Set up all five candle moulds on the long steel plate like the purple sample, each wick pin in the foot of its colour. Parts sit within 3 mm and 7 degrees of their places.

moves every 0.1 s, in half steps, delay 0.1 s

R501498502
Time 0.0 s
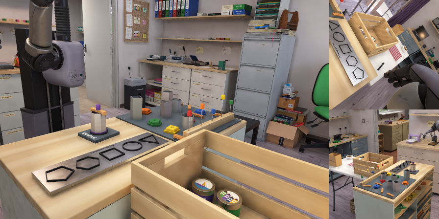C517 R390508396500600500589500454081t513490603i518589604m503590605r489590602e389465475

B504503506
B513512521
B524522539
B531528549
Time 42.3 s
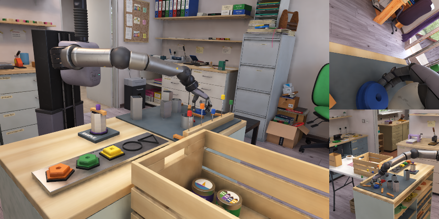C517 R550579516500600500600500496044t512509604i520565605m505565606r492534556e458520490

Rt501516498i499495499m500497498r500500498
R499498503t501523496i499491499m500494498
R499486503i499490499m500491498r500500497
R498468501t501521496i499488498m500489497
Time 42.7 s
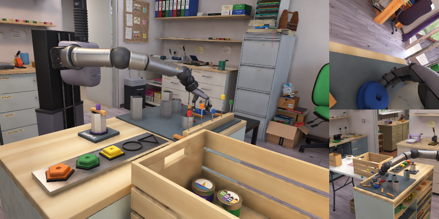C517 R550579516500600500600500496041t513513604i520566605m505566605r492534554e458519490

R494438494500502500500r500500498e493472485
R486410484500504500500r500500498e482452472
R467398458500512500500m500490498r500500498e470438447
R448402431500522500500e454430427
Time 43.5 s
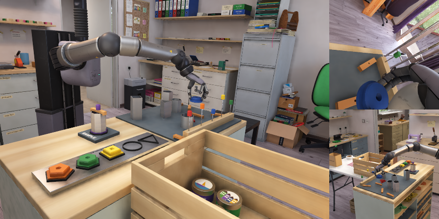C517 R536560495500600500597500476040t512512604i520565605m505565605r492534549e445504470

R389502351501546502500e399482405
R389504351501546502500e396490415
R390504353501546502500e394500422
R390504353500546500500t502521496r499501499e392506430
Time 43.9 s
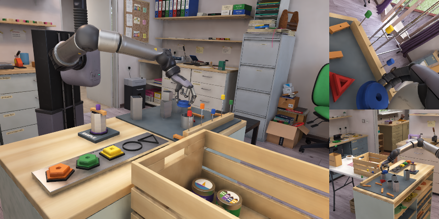C517 R521560474500600500590500455040t512512604i520565605m505565605r492535547e428501455

R390504353498546501500e393514439
R390504353498546501500e394520447
R390504353499546503500e394526455
R392506353501546502500
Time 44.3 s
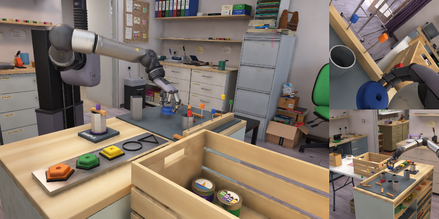C517 R504561450500600500576500435040t512512604i520565605m505565605r491536546e411504446

R392506355500546500500
R396508360500544500500
R408524377500538500500
R425544401499530503500
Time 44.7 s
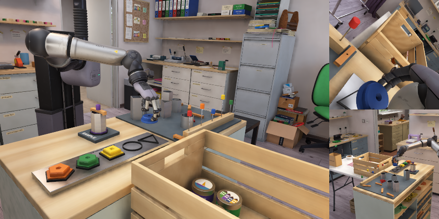C517 R488562427501600501557500418040t512512604i520565605m505565605r491536546e397509442

R450560432499520503500
R470564461498512501500
R486552484
R494536496
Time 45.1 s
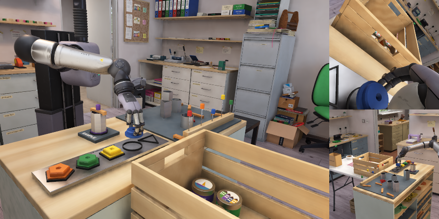C517 R479572416500600500548500412040t512512604i520565605m505565605r491536546e393513441

R498522501
R501514502
R501508502
hold
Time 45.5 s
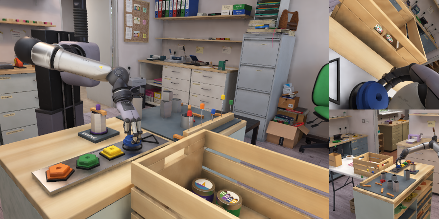C517 R479575416500600500547500412040t512512604i520565605m505565605r491536546e394514441

hold
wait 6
R501500504
hold
R499502504
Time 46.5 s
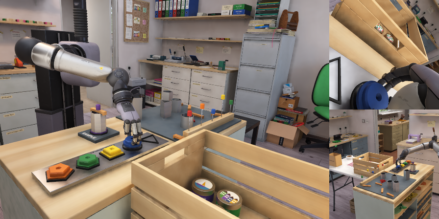C517 R479576416500600500547500412040t512512604i520565605m505565605r491536546e394514441

R499502503502500499500
R499502503
R499502503
R501504502
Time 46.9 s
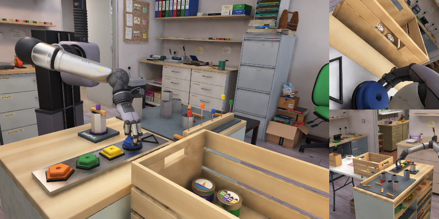C517 R479577416500600501547500412040t512512604i520565605m505565605r491536546e394514441

R501504502
R501504502
R499504503t502516498i499491499m500493499
R499506503t500505500i499497500m500497500
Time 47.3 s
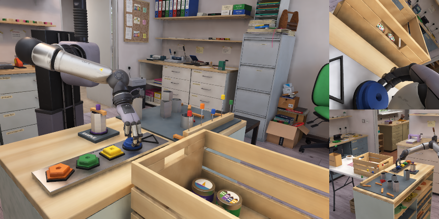C517 R479578416500600501548501412040t512512604i520565605m505565605r491536546e394514441

Rt500499500i500501500m500501500
R501504502t500499500i500502500m500501500
Ri500501500
hold
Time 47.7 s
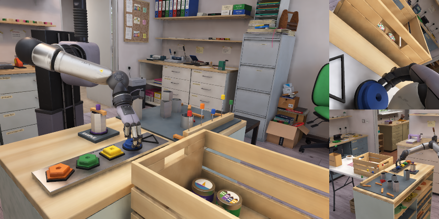C517 R479578416501600501548500412044t512510605i520567605m505566605r491536546e395514441

hold
R499500503t500496500i500504500m500505500
R499498503t500494500i500506500m500508500r500499504
R499496503t500495500i500505500m500509500r501498506
R500494500t500498500m501507500r501498506
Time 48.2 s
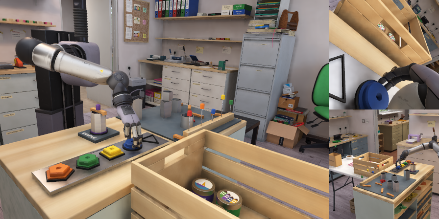C517 R479578416500600501547500412053t512506605i520572605m505572605r491535549e394514441

R501482502m500501500r500499505
R501470504t500504500i500496500m500496500r500500504
R509460516t500505500m500495500
R524456534500498500500i500496500m500495500r500500501e513490502
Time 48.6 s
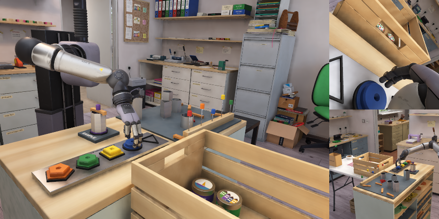C517 R480575416501600501547501412051t512508605i520570605m505572605r492534555e394513441

R546458563498496501500t500501500i500499500m500499500
R568462591498492501500t501508499i499496499m500496499r500500499
R587466616498492501500t500503500i499498500m500498500
R599466633500490500500t501510499i499494500m500494499r500500498
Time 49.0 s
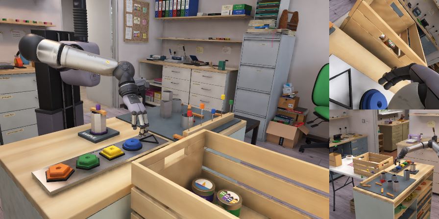C517 R487570425500600500550500413043t513513604i520567605m505569605r492534555e402509442

R605464644500490500500t500497500i500502500m500500501r500500501
R606466648500490500500m500501500r500500501e617464554
R608464647500490500500e618470564
R609466649500488500500e617480573
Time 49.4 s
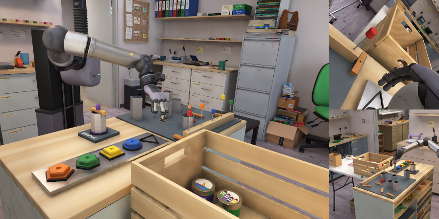C517 R503564447500600500554500416043t513512604i520568605m505568605r492534555e420502450

R609464649500488500500
R607468650500488500500
R606478646500490500500
R599496638500490500500e598514604
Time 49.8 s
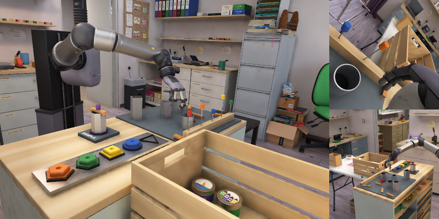C517 R520559470500600500559500419045t513511604i520568605m505568605r492534555e438500465

R580532614e583534590
R559564588501494497500e563546568
R535576554501496497500e542546543
R518570528e527538525
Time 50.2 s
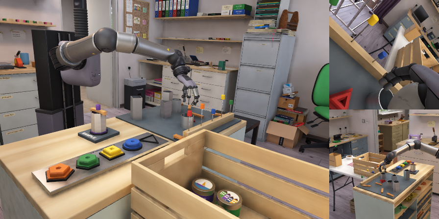C517 R533564487499600500562500422045t513511604i520568605m505568605r492534555e450505477

R506550513e514526510
R502530506e505516503
hold
R499506503
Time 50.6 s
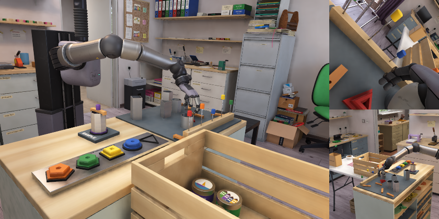C517 R534572490500600500563500422045t513511604i520568605m505568605r492534555e452509479

hold
hold
hold
hold
hold
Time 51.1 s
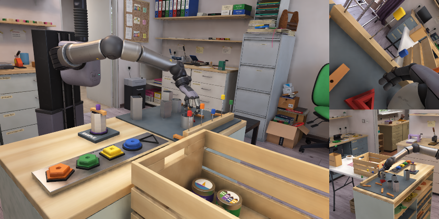C517 R534573490500600500563500422045t513511604i520568605m505568605r492534555e452509479

R498498501
hold
R496498501
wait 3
R498506501
R498514501
R498526501
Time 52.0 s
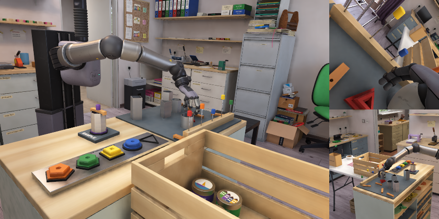C517 R534574489500600500563500422045t513511604i520568605m505568605r492534555e452509478

R498530501
R498526501
R499518503t500505500i500496500m500496500
R499512503i500495500m500495500
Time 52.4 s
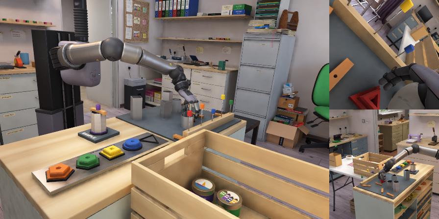C517 R534578489500600500563500422044t513511604i520568605m505567605r492534555e452511479

Rt500505500i500495500
Rt500504500i500495500m500495500
R498500501t500504500i500496500m500496500
Ri500496500m500496500
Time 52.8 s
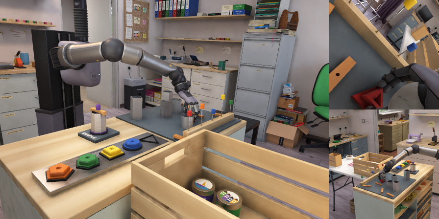C517 R534579489500600500563500422032t513517604i520561605m505561605r492534555e452512479

Rt500504500i500496500m500496500
Rt500499500i500498500m500496500
Ri500501500m500495500
Rm500495500
Rt500505500i500498500m500499500
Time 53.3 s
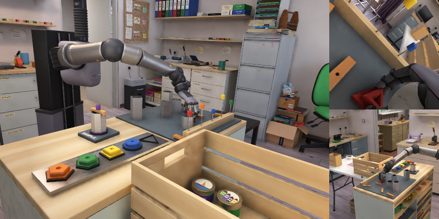C517 R534579489500600500563500422030t513516604i520560605m505557605r492534555e452512479

R499496503t501514497i499494499m500497498r500500498
R499488503t501521495i499491498m500494497
R499472503t501517496r500500497
R497442499t500512498i499493499m500494498
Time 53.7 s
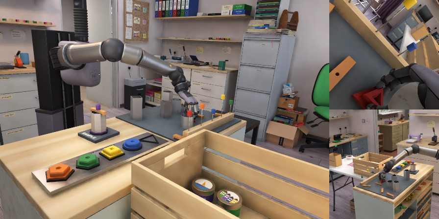C517 R534579489500600500563500422025t513520604i520559605m505557605r492534554e452511479

R494414494r500500498e483462487
R478392473500498500500t500511497r500500498e466450467
R462386449500496500500t501512497r500500498e449444448
R438410415500494500500e425450422
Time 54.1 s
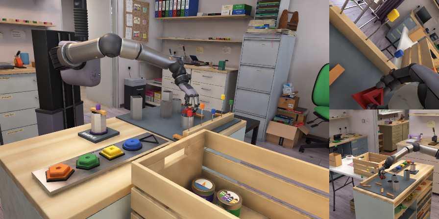C517 R532564486500600500563500423025t513520604i520558606m505557605r492534551e448504475

R421446389500492500500r500500498e406468403
R406486371500490500500e393490394
R401512362500490500500t501513497i499493498r500501498e386506397
R399526361501490502500t501515496i499492498m500493497e380520405
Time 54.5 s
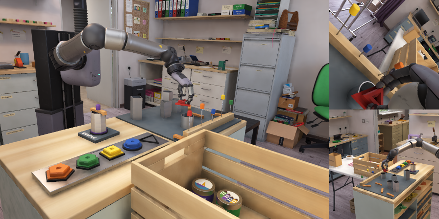C517 R521558470501600500566500425025t513520604i520558606m505557605r492534549e432500459

R399532361501490502500t501517495i499491497m500492497e379530416
R399534363499490503500t501518495m500491497r500501499e379536429
R402536364498490501500t501519494i498489497m500489496e381542441
R411538378498492501500r500501499
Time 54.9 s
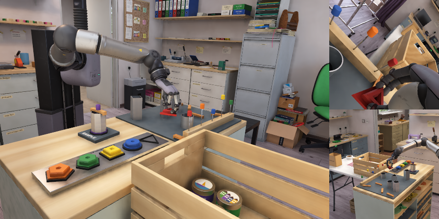C517 R504564444500600500571500430024t513521604i521557605m505556605r492536547e413505446

R423542397500492500500
R447546429
R467548458
R485542480t501516496i498491498m500491497
